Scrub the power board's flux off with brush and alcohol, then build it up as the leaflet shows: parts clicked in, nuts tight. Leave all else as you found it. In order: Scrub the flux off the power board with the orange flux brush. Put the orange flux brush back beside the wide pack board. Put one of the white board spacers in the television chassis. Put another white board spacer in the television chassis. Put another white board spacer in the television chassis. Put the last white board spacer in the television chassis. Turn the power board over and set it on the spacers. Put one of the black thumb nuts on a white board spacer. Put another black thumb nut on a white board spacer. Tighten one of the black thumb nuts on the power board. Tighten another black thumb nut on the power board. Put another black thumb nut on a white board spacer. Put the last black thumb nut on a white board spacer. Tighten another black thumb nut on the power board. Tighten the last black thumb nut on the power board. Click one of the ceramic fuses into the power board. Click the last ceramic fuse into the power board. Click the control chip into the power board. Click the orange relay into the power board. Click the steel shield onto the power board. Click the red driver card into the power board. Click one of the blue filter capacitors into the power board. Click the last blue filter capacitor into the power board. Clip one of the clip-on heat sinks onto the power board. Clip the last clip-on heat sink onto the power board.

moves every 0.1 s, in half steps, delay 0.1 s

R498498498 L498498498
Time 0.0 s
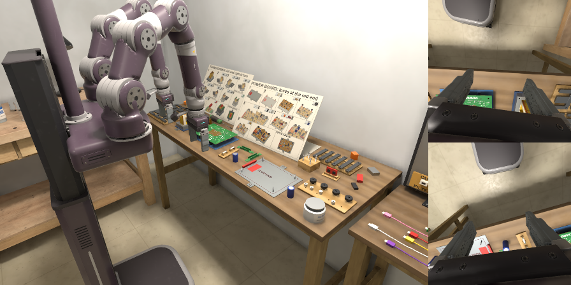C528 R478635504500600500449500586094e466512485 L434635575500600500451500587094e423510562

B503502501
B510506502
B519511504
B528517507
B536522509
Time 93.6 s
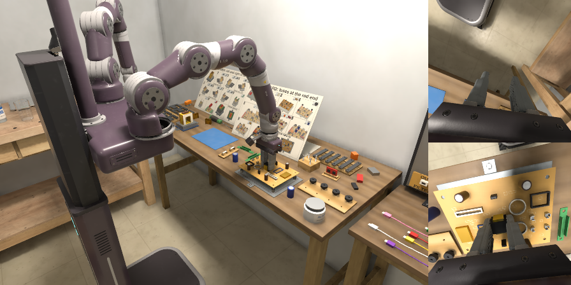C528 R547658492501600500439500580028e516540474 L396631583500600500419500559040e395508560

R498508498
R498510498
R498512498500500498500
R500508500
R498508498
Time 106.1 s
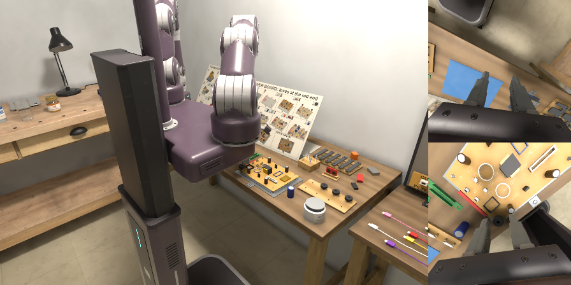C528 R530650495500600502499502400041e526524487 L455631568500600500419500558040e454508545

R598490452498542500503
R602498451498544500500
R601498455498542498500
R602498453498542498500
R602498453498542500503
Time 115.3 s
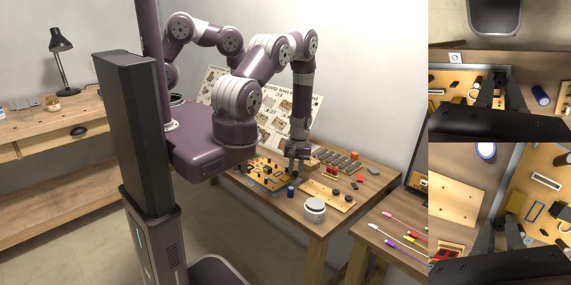C528 R572661484500600500420500560024e562536472 L521661498500600500482500598023e512535498

R498500500500604500500 L498500500500602500500
R498500500500604500500 L498500500500602500500
R498500500500604500500 L498500502500602500500
R498500500500604500500 L498500502500602500500
R498500500500604500500 L498500502500602500500
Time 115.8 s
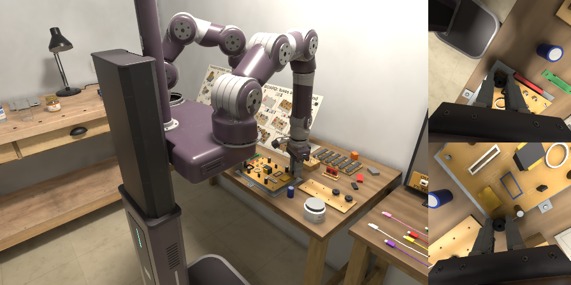C528 R572661484500600500508500600024e562536472 L521661498500600500573500569023e512535498

R498500500502604500500 L498500502500604500500
R498498500502602500500 L498500502500602500500
R498498500500604500500 L498500502500602500500
R500498500500604500500 L498500502502602500500
R500498500500604500500e502500500 L498500502502602500500
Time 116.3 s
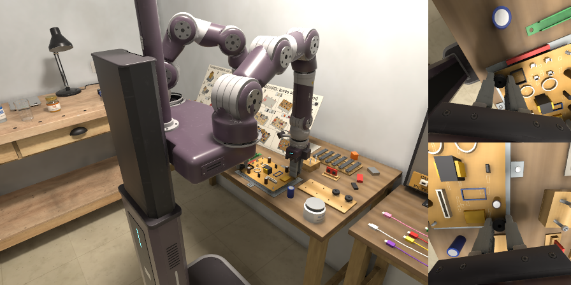C528 R572662484500600502588499548024e563536473 L521661498500600500597500476023e512535498

R500498500500604500500e498502500 L498500502500604500500
R500498500500604500500 L500500502500604500500
R500498500498604500500e496504501 L500500502500602500500
R498498500498596500500e496500499 L500500502500596498500
R498498500498560500500e496502499 L500500502500558498500
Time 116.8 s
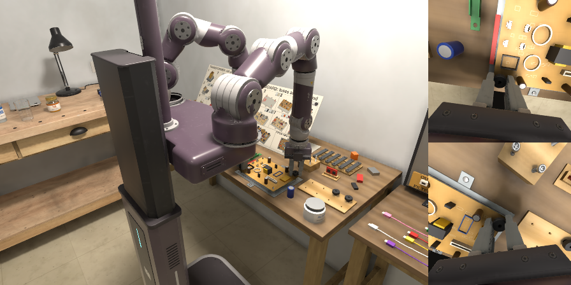C528 R572662484501600502593500464024e564536474 L521661498500600500543500410023e512535498

hold
hold
L500500502500498500500
hold
hold
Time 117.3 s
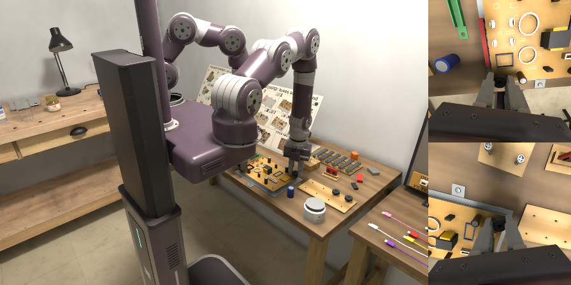C528 R572662484501600502589500455024e564536474 L521661498500600500535500406023e512535498

L498498500500500500500
hold
hold
hold
R498498500498500500510 L498498500500498500510
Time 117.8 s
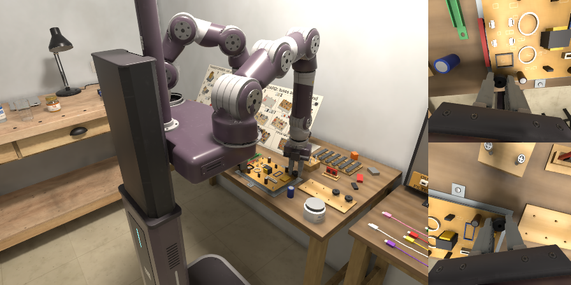C528 R572662484501600501590500456024e564536474 L521661498500600500535500406023e512535498

R498498500498500500509
hold
R500498500500500500500 L498500500
hold
L500500500
